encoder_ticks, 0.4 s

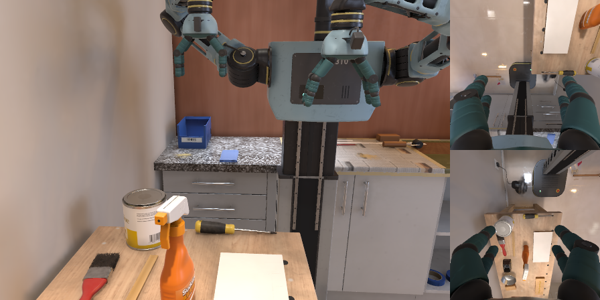R joints 43 131 -7 129 -40 99 115, 250 -340 414, 1 0 -100, 1 100 0, 92, tips 19 -54 131, 19 54 132, -19 54 132, -19 -54 132. L joints 109 9 -81 84 -72 104 -11, 410 -34 368, 0 0 -100, 0 -100 0, 112, tips 19 66 131, 19 -66 131, -19 -66 131, -19 66 131. Torso joints 806. Camera 1131 -216 470, -96 -7 -28, -7 100 0
2540,3541,1964,3520,1590,3172,3358,92,19,-54,131,19,54,132,-19,54,132,-19,-54,132,3291,2149,1131,3009,1232,3228,1927,112,19,66,131,19,-66,131,-19,-66,131,-19,66,131,806

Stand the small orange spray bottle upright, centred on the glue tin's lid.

2233,3528,2086,3420,1489,2987,3399,60,19,-36,131,19,38,131,-19,38,131,-19,-38,131,3290,2151,1131,3012,1232,3227,1928,112,19,66,131,19,-66,131,-19,-66,131,-19,66,131,806
